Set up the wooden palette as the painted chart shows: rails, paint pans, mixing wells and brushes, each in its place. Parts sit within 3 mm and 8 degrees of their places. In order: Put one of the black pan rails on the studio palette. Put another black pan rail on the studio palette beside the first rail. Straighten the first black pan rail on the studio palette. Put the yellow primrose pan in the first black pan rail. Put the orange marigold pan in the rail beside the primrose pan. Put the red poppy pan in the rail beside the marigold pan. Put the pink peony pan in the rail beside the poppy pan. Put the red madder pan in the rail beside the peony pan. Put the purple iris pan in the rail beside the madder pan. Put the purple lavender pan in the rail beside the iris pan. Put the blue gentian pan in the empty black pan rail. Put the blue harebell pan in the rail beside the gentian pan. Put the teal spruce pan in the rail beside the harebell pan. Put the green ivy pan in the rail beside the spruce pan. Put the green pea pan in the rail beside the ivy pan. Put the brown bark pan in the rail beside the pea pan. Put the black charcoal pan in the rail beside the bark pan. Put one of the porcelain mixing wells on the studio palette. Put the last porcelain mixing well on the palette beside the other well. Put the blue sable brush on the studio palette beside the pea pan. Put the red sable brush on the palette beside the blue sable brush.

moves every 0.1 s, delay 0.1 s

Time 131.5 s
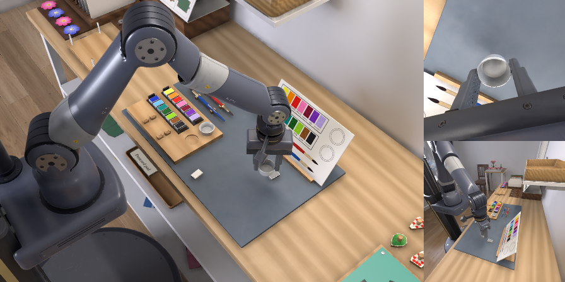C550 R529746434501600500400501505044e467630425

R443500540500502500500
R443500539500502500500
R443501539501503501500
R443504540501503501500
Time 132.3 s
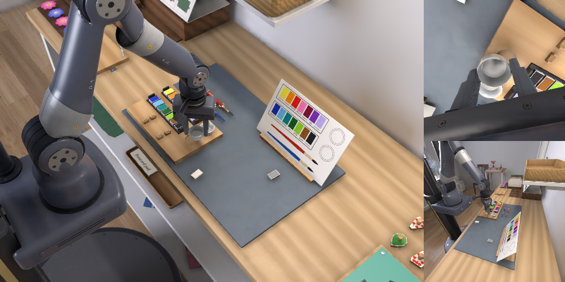C550 R483750467500600500401500513044e446620441

R498502501501500500500
hold
hold
R500508500
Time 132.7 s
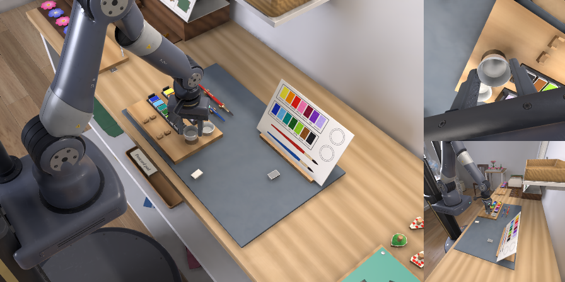C550 R481753468500600500401500513044e447621443

R501515500
R501514500
R500509499
R499505499
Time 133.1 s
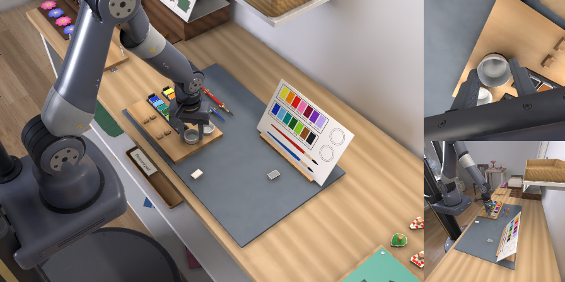C550 R481758469500600500401500513044e450624446

hold
hold
R500501499500500500509
hold
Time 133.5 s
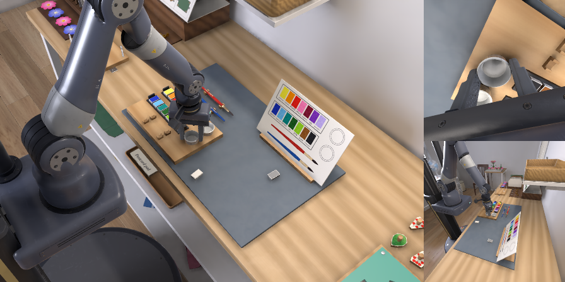C550 R481759469500600500401500513045e451624446

hold
hold
R500489501500497500500
R500473502500493500500
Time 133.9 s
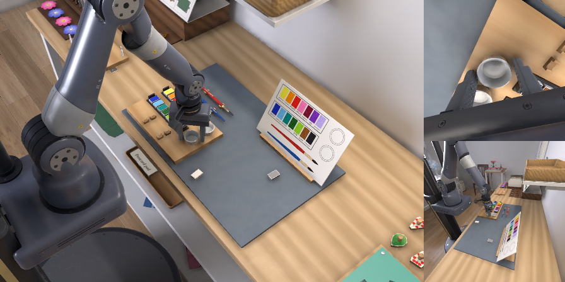C550 R481759469500600500401500513053e451624446

R502462512500488500500
R507460530500480500500
R512469546500475500466
R514484555500474500500
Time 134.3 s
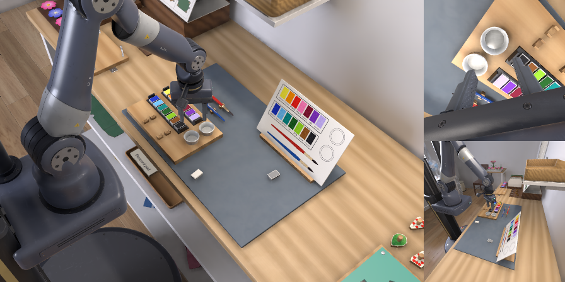C550 R485742481500600500401500484050e442619445

R514501557500475500500
R514515556500475500500
R511525545500476500500
R507530526501481500500
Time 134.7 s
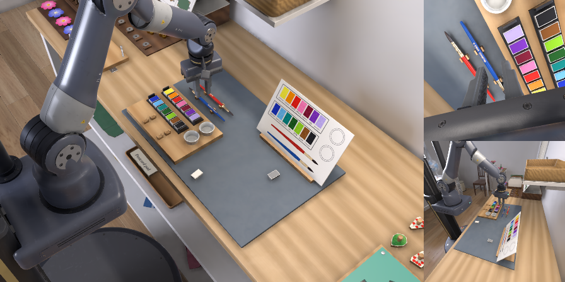C550 R490745502500600499412500452019e447626456

R503525510501488500500
R501512501
R500502499
hold
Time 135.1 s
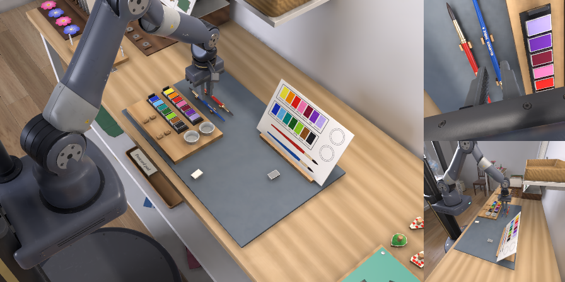C550 R491754507500600500421500439019e452634463

hold
hold
hold
R500499498
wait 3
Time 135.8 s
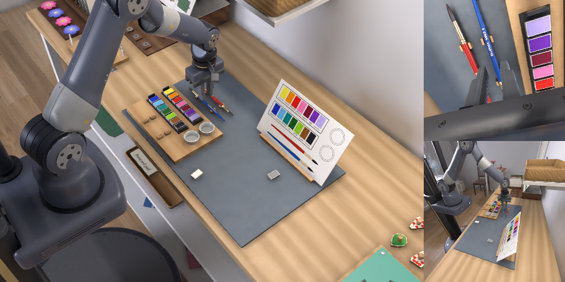C550 R491754507500600500420500439019e452634463

R500509499500498500500
R501519499
R501521500
R500517499501499500500
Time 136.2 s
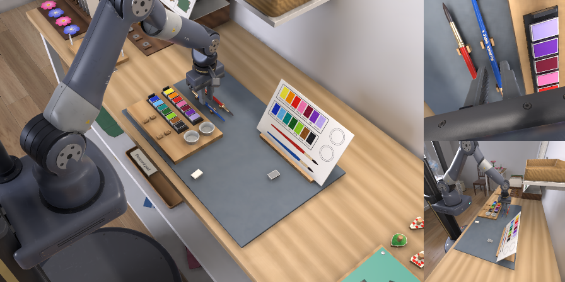C550 R492759507500600500421500438019e453636465

R499509499
R500502499500500500488
hold
hold
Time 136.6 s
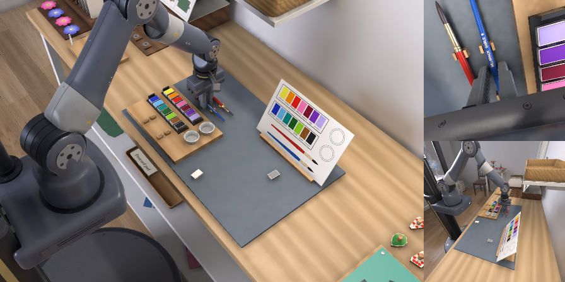C550 R492763507500600500422500438010e455639466

hold
R499497499500499499500
R499486499500494499497
R498475498500487500500
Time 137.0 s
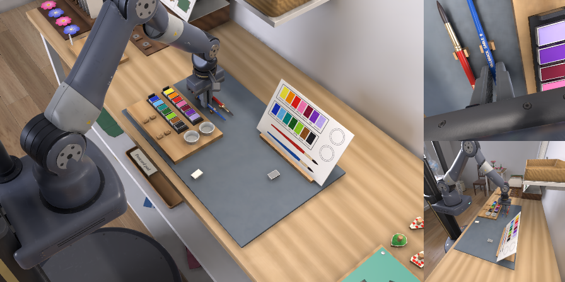C550 R492762507500600500423500436008e455639466

R493473494500475500500
R489478490500464500500
R485485487500459500500
R482489485500459500500
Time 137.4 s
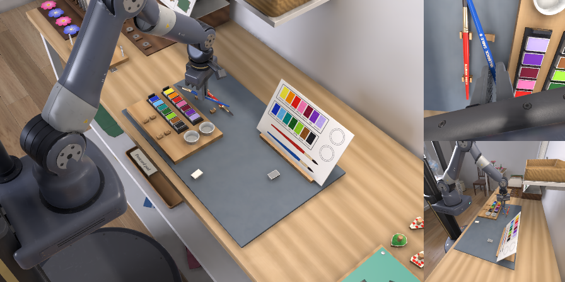C550 R488751504500600500456500410008e450632461

R480492485500459500500
R480494485500459500500
R480496484499458500500
R480498483499458500500
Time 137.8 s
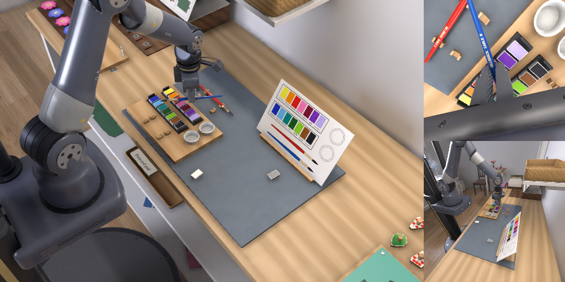C550 R480748498500600500518500402008e444626457

R480499484500459500500
R480499484500459500500
R480499484500459500500
R480500484500459500500
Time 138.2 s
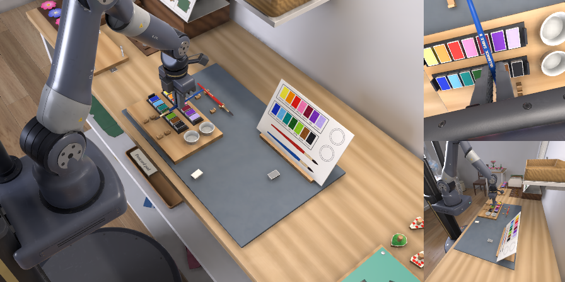C550 R471748491500600500572500431008e439622453

R480500483500458500500
R480501483499458500500
R480502484499459500500
R480503484500459500500
